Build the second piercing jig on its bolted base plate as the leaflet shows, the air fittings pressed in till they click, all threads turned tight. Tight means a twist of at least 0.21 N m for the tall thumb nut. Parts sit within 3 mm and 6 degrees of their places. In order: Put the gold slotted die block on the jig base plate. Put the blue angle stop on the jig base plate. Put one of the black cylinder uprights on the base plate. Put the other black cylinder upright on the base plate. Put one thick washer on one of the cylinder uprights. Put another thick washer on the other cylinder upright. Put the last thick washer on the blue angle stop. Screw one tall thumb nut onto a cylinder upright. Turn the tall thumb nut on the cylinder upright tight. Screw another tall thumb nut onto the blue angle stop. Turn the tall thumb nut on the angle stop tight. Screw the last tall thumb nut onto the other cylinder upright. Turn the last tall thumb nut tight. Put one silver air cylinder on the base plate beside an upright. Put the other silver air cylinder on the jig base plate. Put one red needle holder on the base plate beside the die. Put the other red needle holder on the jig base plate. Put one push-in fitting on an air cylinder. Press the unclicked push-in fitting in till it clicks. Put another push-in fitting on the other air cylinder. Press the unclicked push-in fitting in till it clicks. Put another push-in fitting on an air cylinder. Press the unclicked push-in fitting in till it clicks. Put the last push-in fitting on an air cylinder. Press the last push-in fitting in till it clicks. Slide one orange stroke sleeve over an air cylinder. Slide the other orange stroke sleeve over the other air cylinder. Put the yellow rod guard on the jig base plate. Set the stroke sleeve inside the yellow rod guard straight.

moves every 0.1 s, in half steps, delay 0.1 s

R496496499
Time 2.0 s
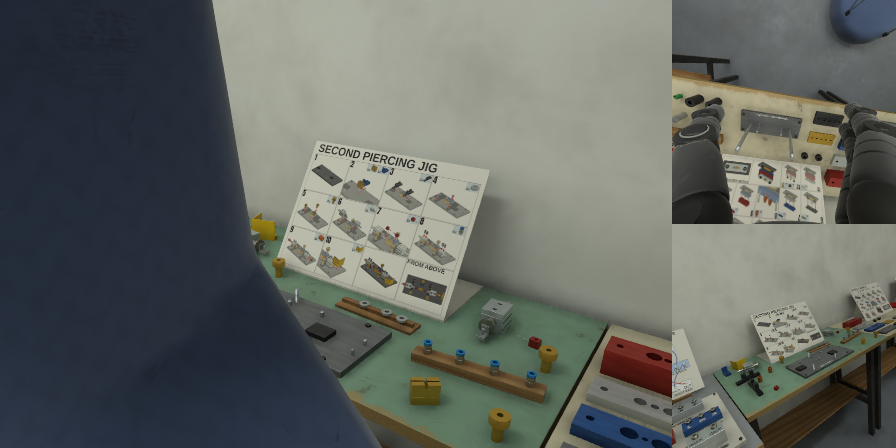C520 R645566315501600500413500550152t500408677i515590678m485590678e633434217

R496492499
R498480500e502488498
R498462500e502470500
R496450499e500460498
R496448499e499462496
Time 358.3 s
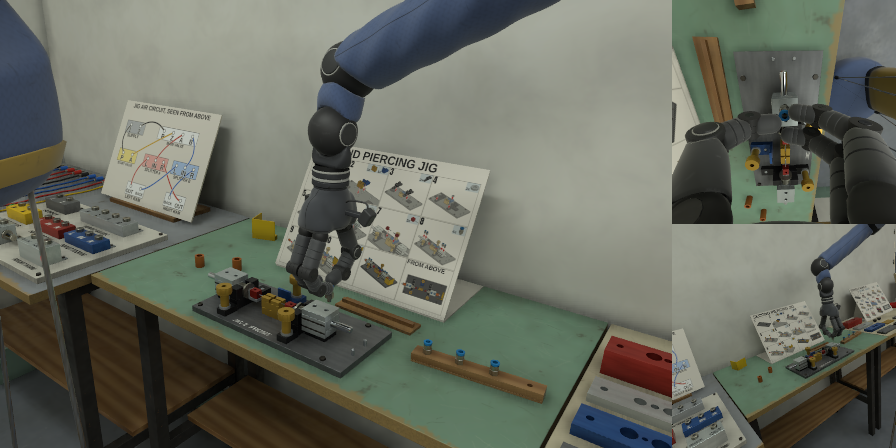C520 R496601465498600498434497425003t500485658i515514660m485507658e571464406

hold
hold
hold
hold
hold
hold
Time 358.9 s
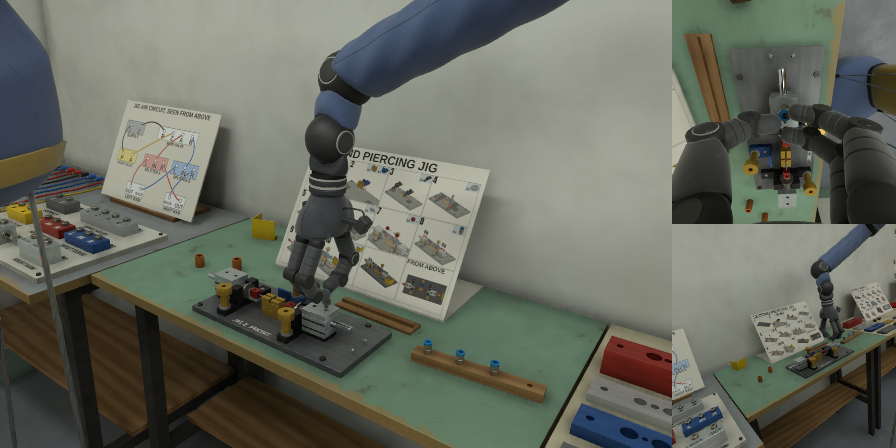C520 R495603466498600498433498426003t500485658i515514660m485507658e571466408

hold
hold
R496498499509500498500
R496498499515500495500
R496498497
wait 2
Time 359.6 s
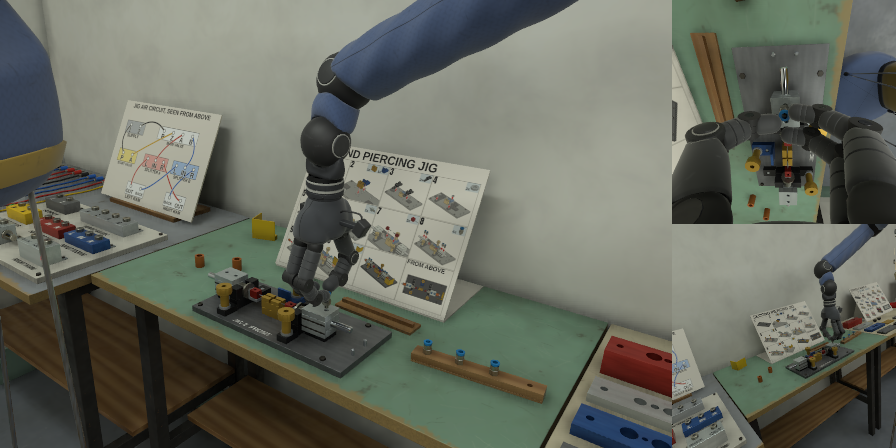C520 R495604466500600505433504426003t500485658i515514660m485507658e571467405

hold
hold
hold
hold
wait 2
Rt500503499i500494497
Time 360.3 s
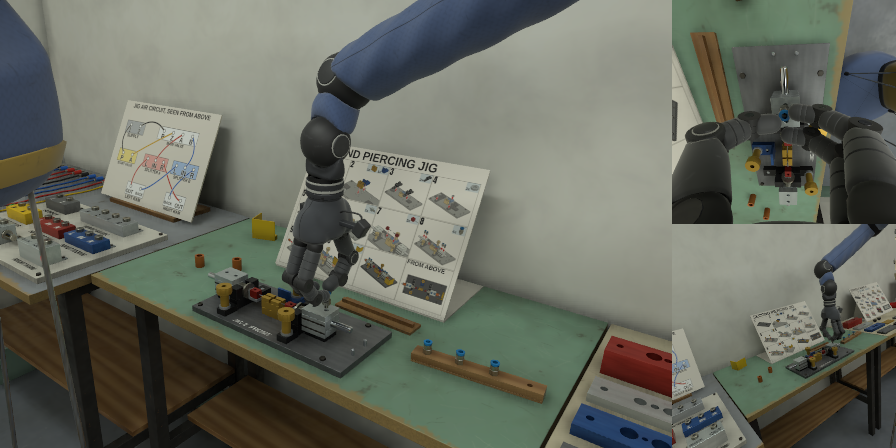C520 R495604466500600505433504426003t500485658i515514660m485507658e572467405

R498498498500500502500
hold
R498500498500500502500
R496502497
Rt500503499i500495498m500500501
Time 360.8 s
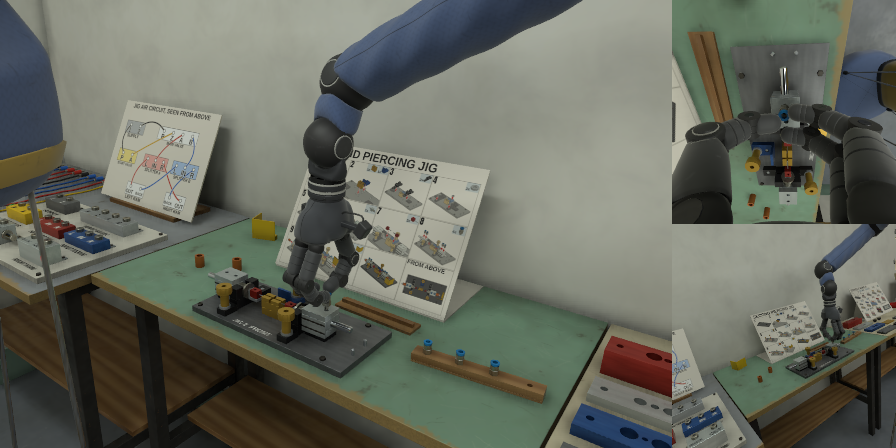C520 R495604466499600505433503426003t500485659i515514660m485507658e572467404

R498500500t500502499i500496498m500501501
R498502500
R498504498
R498506498
R496504499
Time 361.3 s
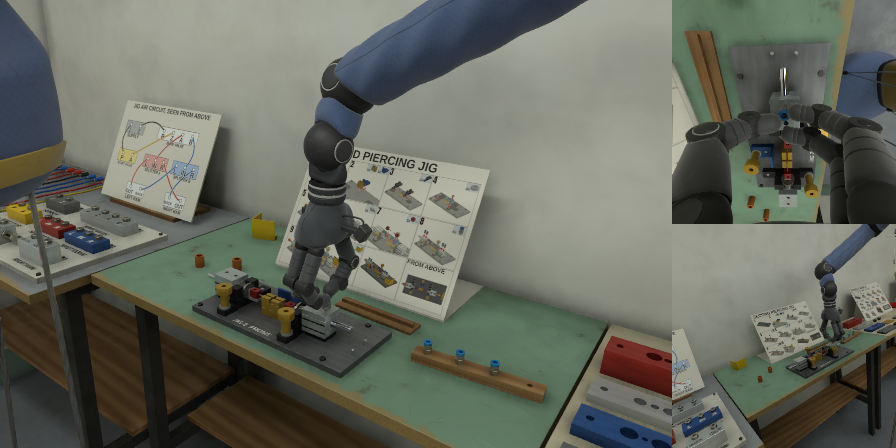C520 R495606465499600505433502426003t500485659i515514660m485508659e572468404

R496500499
hold
hold
Rt500501500i500498499
Rt500500501i500499500
Rt500498500i500502500m500502500
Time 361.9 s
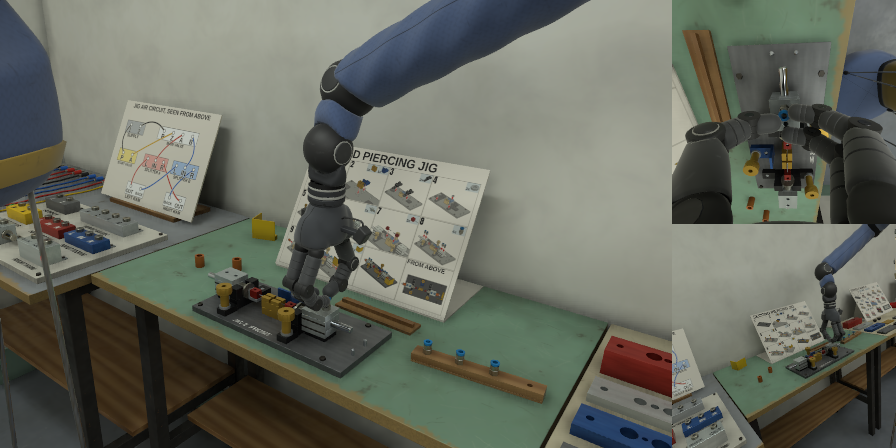C520 R495606466499600505433503426003t500485659i515514660m485508659e572468404

Rt500497500i500503500m500503500
Rt500495500i500505500m500505500
Rt500494500i500506500m500510501
Ri500504500m500509501
Rm500507501
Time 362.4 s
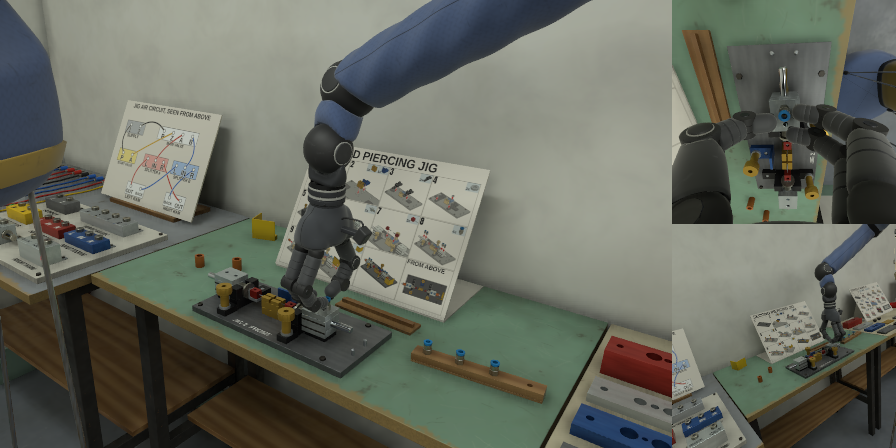C520 R495606466499600505433502426016t500479659i515519660m485516659e572468404

hold
hold
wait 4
R498492500498500500500
R498480500494500497500
R495476493493500497500
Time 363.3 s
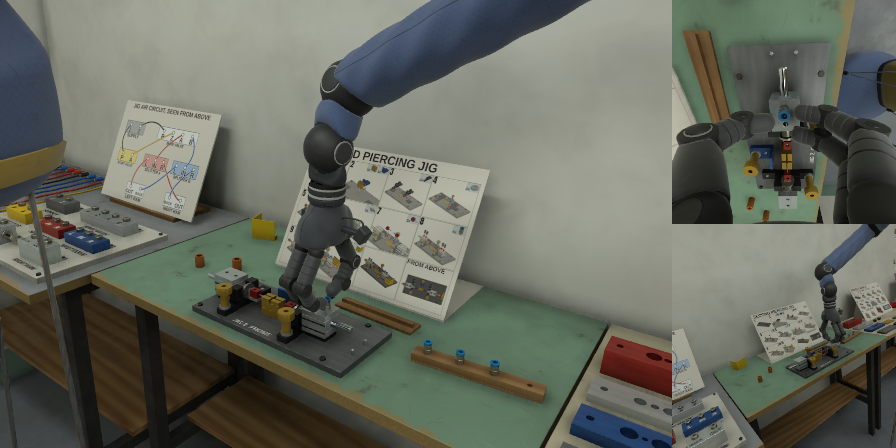C520 R495606466499600504433502426020t500478659i515520660m485520660e571468404

R493482484
R492492478
R492502476e502498490
R495508483
R495510493
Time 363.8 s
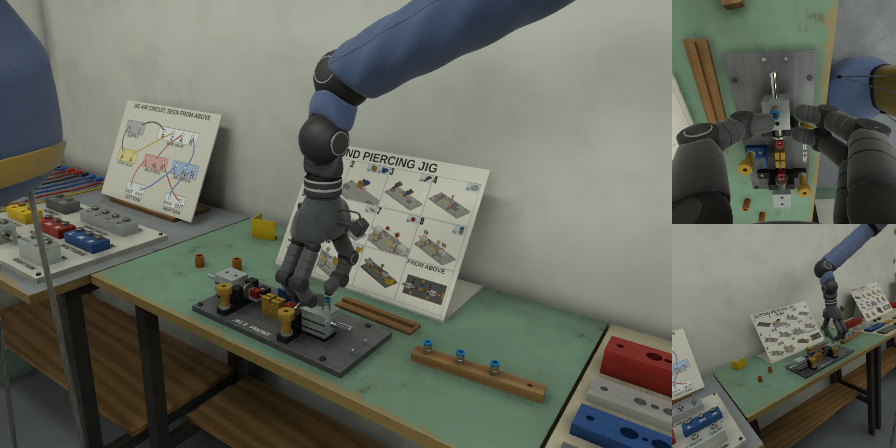C520 R494603461500600501433501426020t500478659i515520660m485520660e571466405

R496512497
R498514500
R498518500t500500501
R498520498t500499503
R496520497
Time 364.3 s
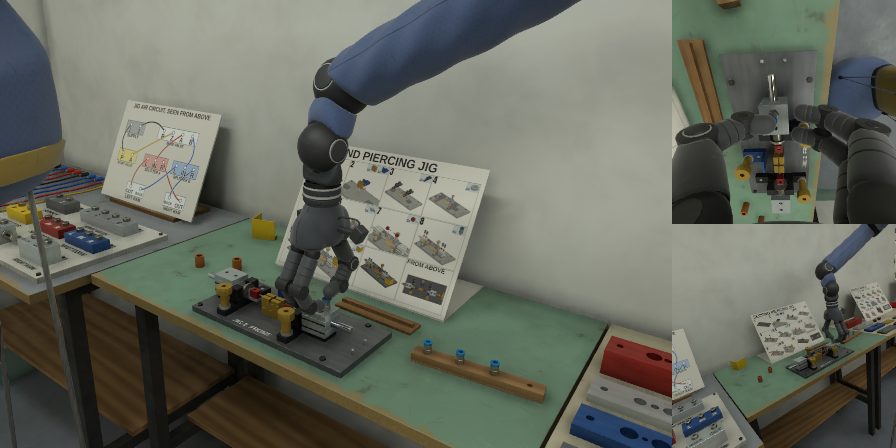C520 R494605461501600502433502426019t500479655i515520660m485520660e571468405

Rt500497506
R493510495t500496507
R493500493t500496508
R493490495t500495509
R495484495
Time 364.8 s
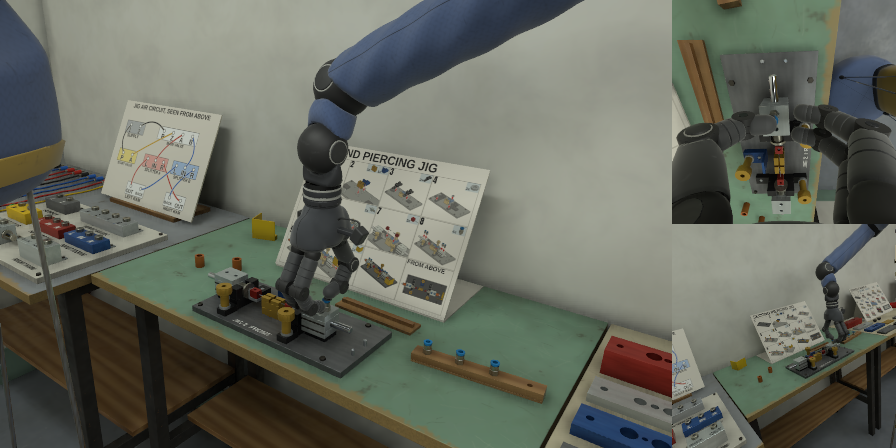C520 R494605461501600502433502426018t500479656i515520660m485520660e571468405

R496484497t500496505
R496490499498500500500
R496494499t500501497
Rt500503496
Rt500502496
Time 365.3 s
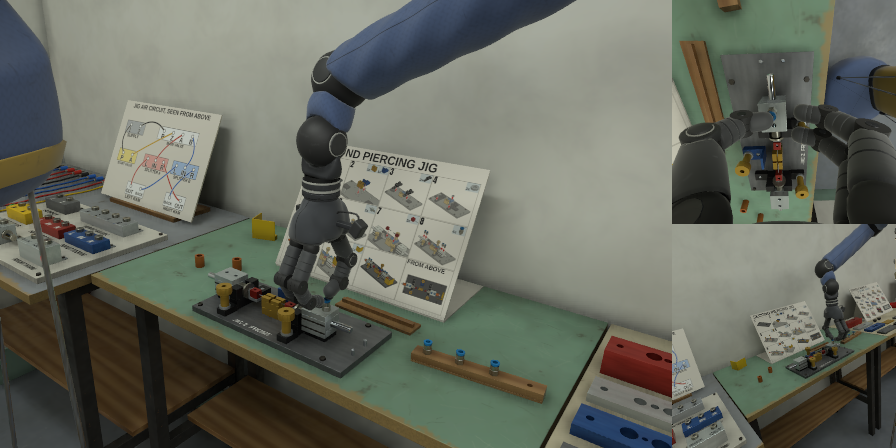C520 R494603461500600501433501426022t500475663i515520660m485520660e571467405

R503486496t500501498
R509466496
R533464486
R568480474e521474408
R598494463500498500500
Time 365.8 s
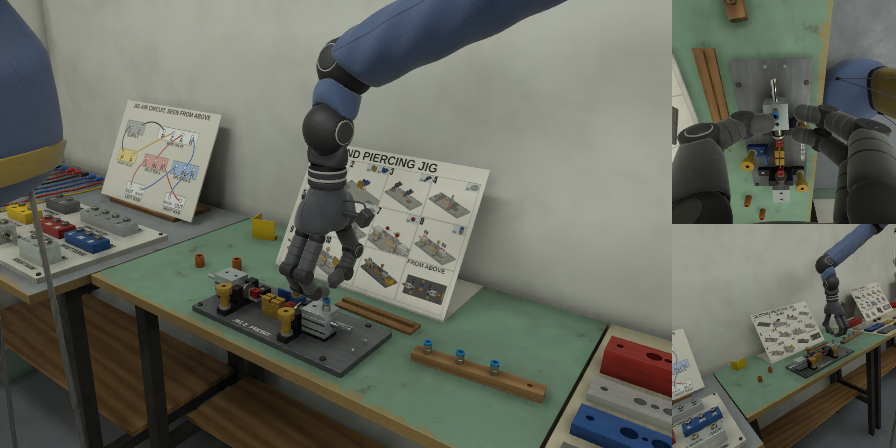C520 R498598459500600500433501426020t500478659i515520660m485520660e573464399

R616498459
R622498458
R621496460500500500500
R620496459
R620498459500498498500
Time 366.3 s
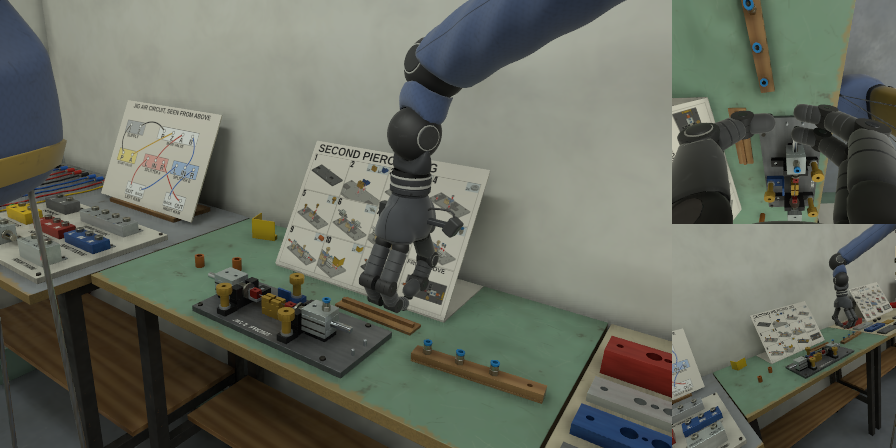C520 R530597448500600500434500425020t500478659i515520660m485520660e576460365

R613506460
R598522463
R572536475
R537546487
R511538496
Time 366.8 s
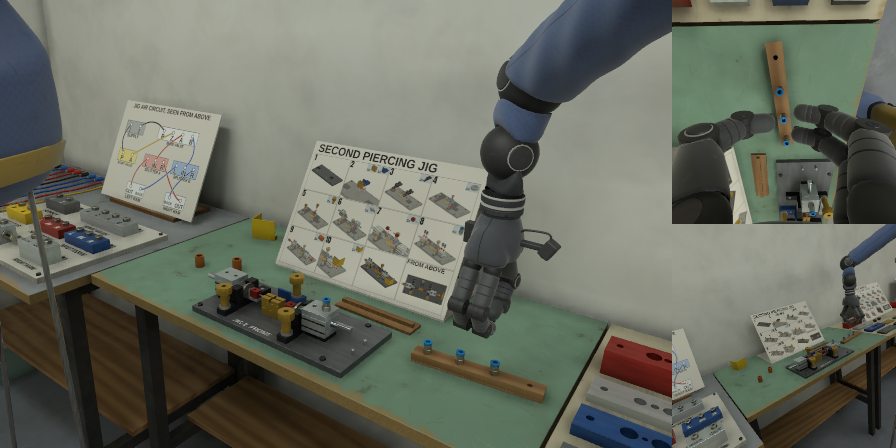C520 R559602439500600500435500424020t500478659i515520660m485520660e574459348

R500516500
hold
hold
hold
hold
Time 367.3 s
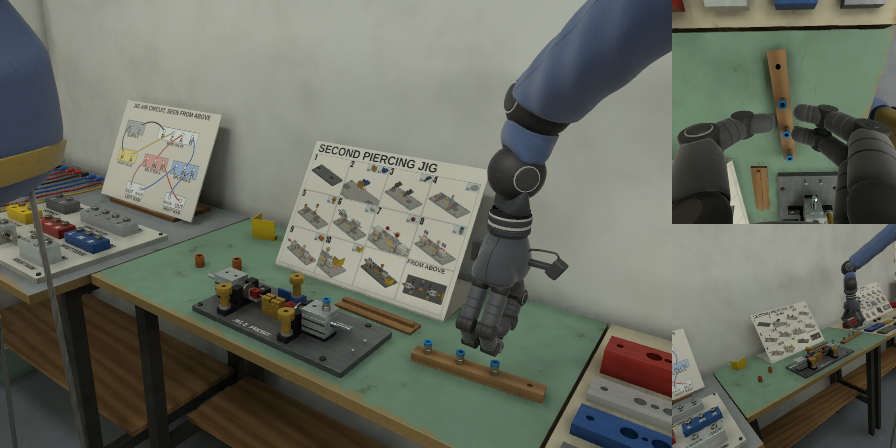C520 R561608438500600500435500424020t500478659i515520660m485520660e574460350

hold
hold
hold
hold
R498520502t500501499i500498499m500499499
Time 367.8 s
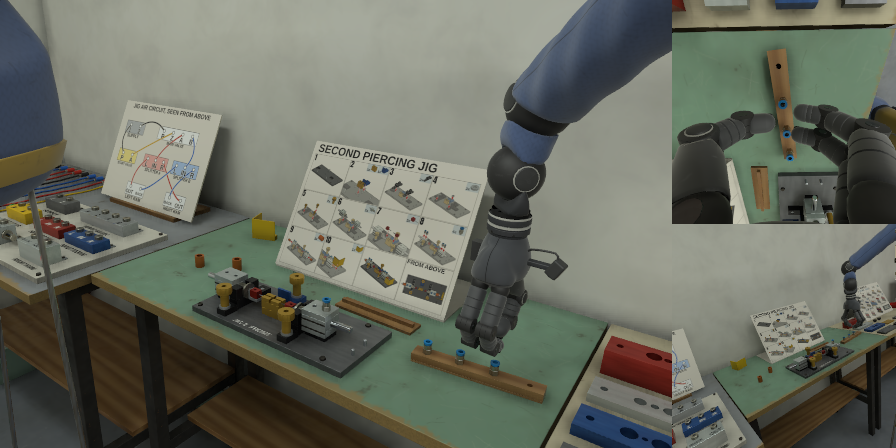C520 R561608438501600500435500424020t500478659i515520660m485520660e574460350

R499544504t500505497i500495498m500496498e506506532
R500546502t500502499i500498499m500498499e506504536
R502536502502500500500t500505498i500496498m500495498
R498518498t500500502i500501501m500500501
R497502495t500501500i500498500m500499500
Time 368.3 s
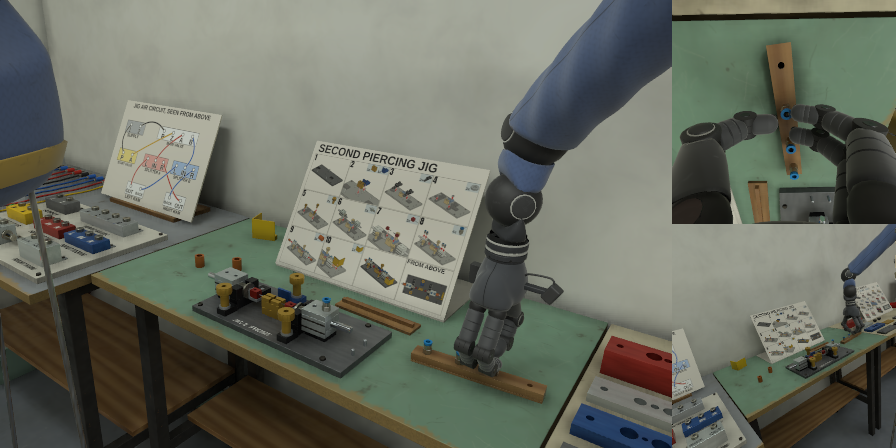C520 R561618439500600500435500424012t500482657i515516658m485516658e575461357

Rt500498502i500502502m500502502
Ri500501501
Rt500503501i500497501m500497501
Rt500505500i500495500m500495500
Rt500505500i500495500m500495500
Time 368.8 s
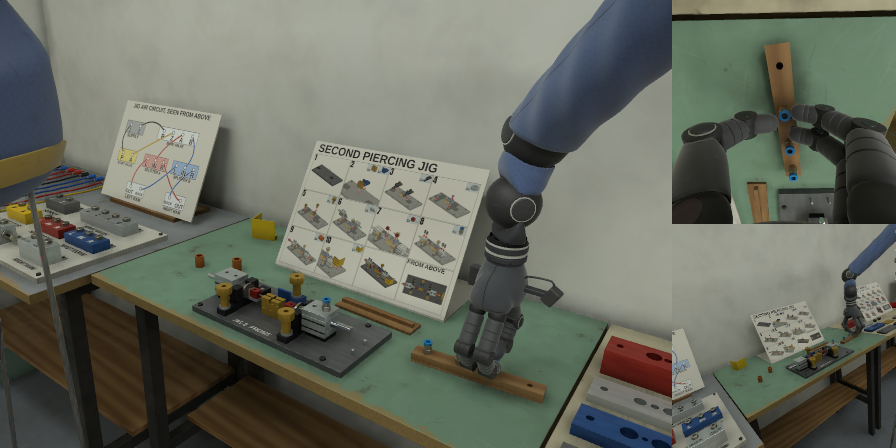C520 R561618439500600501435501424011t500483659i515516660m485516660e575461357

Rt500504500i500498500m500495500
Rt500498500i500500499m500495500
Ri500500499m500495500
Rt500501499i500498499m500500499
Rt500504498i500496499m500500499
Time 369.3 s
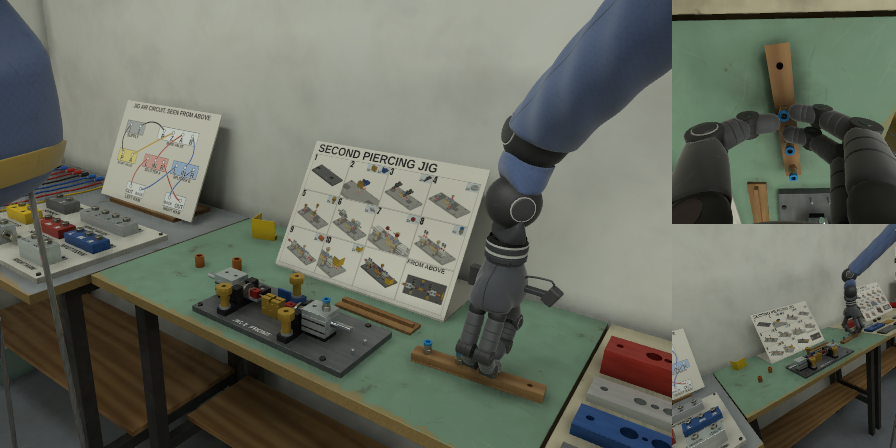C520 R561618439500600501435501424005t500484659i515515660m485509660e575461357

Rt500506497i500495498m500499498
Rt500504498
Rt500504498
hold
hold
R498474500
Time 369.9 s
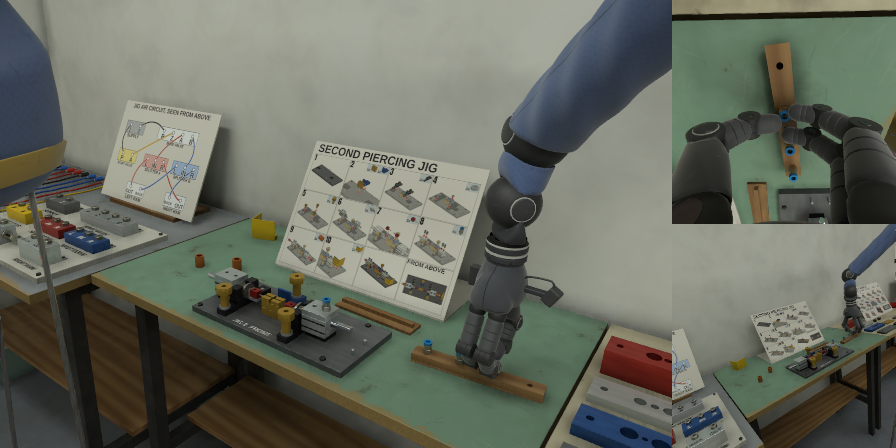C520 R561618439500600501435501424003t500485658i515514660m485508658e575461357

R496450499
R485428503
R471416513
R440428529
R410450546498500502500
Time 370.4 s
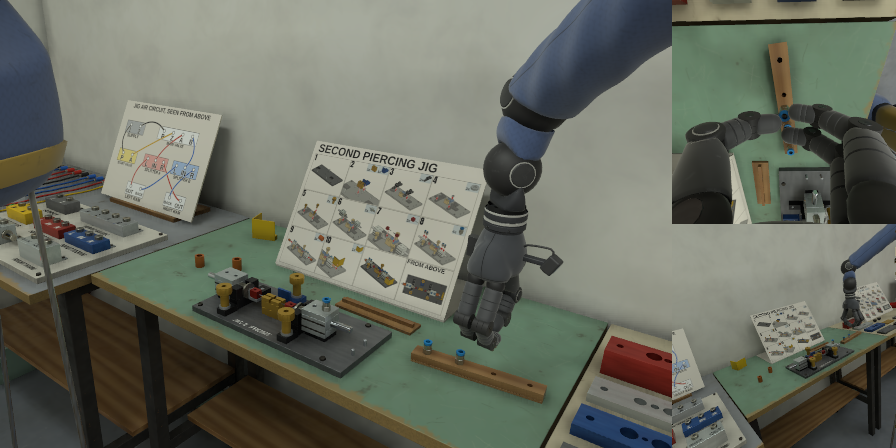C520 R559604440500600501434501424003t500485658i515514660m485508658e574459349

R396474556
R391492559e507502603
R389498559498500502500
R390496557
R388496552
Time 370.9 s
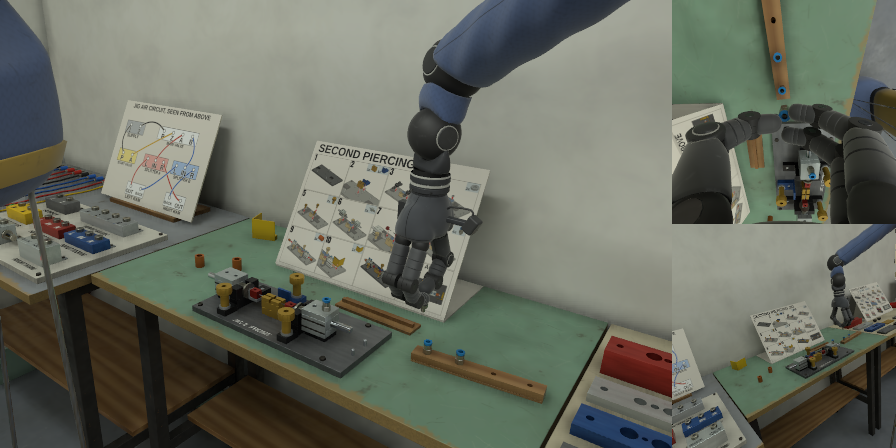C520 R531598455500600500434500425003t500485658i515514660m485508658e576459372

R388494554e486510617
R390496555e479510622
R390496557498500502500e475512622
R390498557e469514620
R392498557e459516621
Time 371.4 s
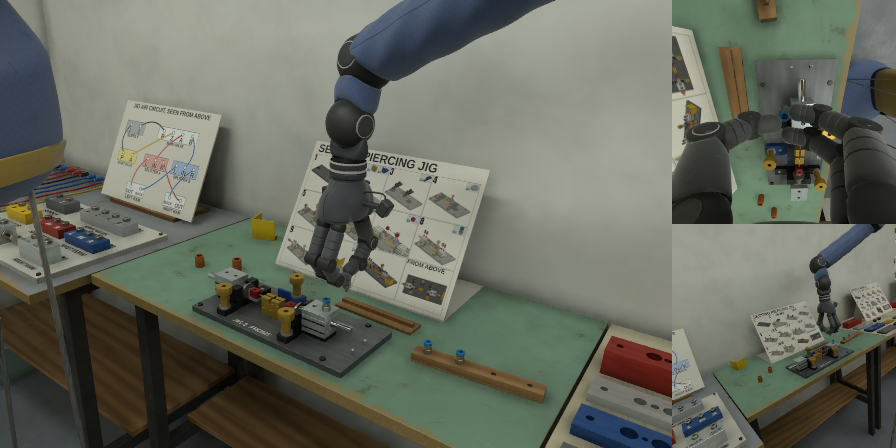C520 R501598471499600499434499425003t500485658i515514660m485508658e571462407

R392496555e454516616
R390494555e446516614
R390496555e443516609
R392498555500502502500e438514604
R401498551
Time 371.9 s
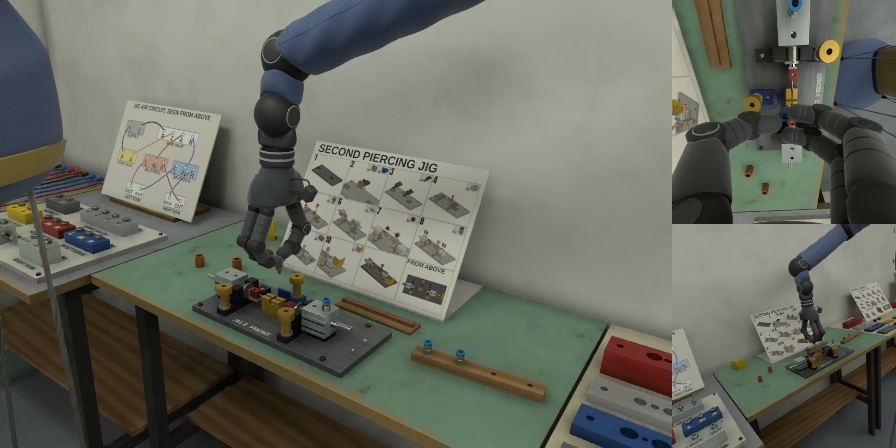C520 R470598488499600499434498425003t500485658i515514660m485508658e557466442

R415500543
R444516526
R473530513
R489522502
hold
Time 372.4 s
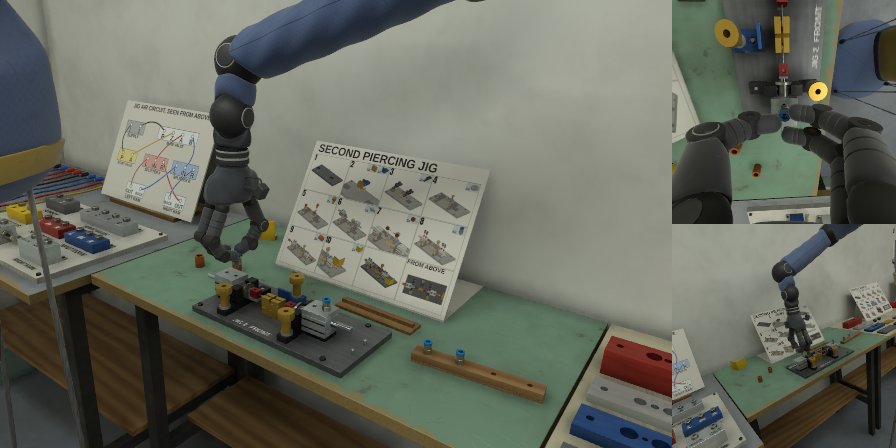C520 R451602498498600498433497425003t500485658i515514660m485508658e543472460

Ri500494497
hold
hold
hold
R498498500
